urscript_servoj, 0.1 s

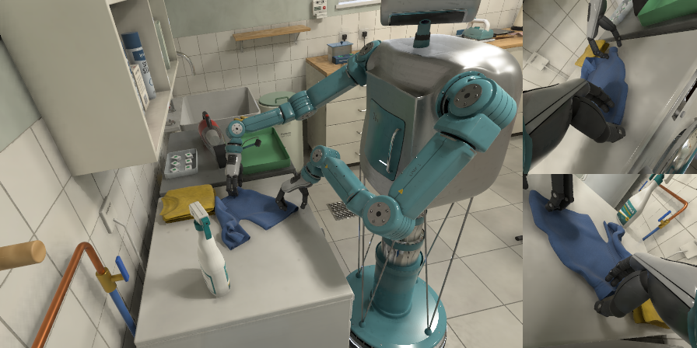R joints 54 25 -43 53 78 -65 -60, 578 -207 873, 0 0 -100, 42 91 0, 44, tips 15 17 124, 21 76 125, 4 76 125. L joints 43 11 -77 103 8 -83 63, 398 -45 872, 0 0 -100, -96 29 0, 44, tips 15 -17 124, 21 -76 125, 4 -76 125. Torso joints 373. Base. Camera 578 795 1555, -8 -84 -53, -98 16 -10
servoj([0.9387, 0.4436, -0.7460, 0.9259, 1.3540, -1.1377, -1.0459]) # right
rq_move(138) # right
set_thumb([0.015, 0.017, 0.124]) # right
set_index([0.021, 0.076, 0.125]) # right
set_middle([0.004, 0.076, 0.125]) # right
servoj([0.7533, 0.1954, -1.3360, 1.8007, 0.1337, -1.4519, 1.1065]) # left
rq_move(138) # left
set_thumb([0.015, -0.017, 0.124]) # left
set_index([0.021, -0.076, 0.125]) # left
set_middle([0.004, -0.076, 0.125]) # left
set_torso([0.373])
set_base([0.000, 0.000, 0.0000])

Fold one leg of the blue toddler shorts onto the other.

servoj([0.9376, 0.4416, -0.7459, 0.9213, 1.3542, -1.1352, -1.0496]) # right
set_middle([0.004, 0.077, 0.125]) # right
servoj([0.7502, 0.1959, -1.3372, 1.7964, 0.1305, -1.4456, 1.1070]) # left
set_thumb([0.015, -0.017, 0.125]) # left
set_index([0.021, -0.077, 0.126]) # left
set_middle([0.004, -0.077, 0.125]) # left
